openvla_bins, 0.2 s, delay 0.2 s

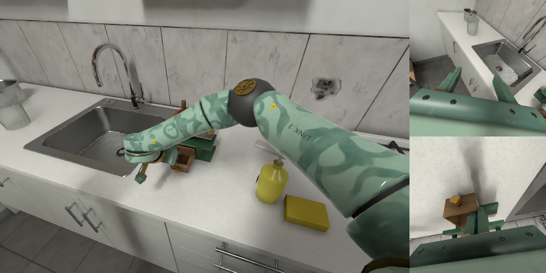R -121 77 652, 19 24 95, -95 -19 24, 3. L -478 51 306, -47 -6 88, 84 -34 42, 72. Base. Head -28 38. Camera 1399, 0 -79 -62

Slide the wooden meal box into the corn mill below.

129 128 131 128 128 128 0 128 128 128 128 128 128 166 128 128 128 128 128
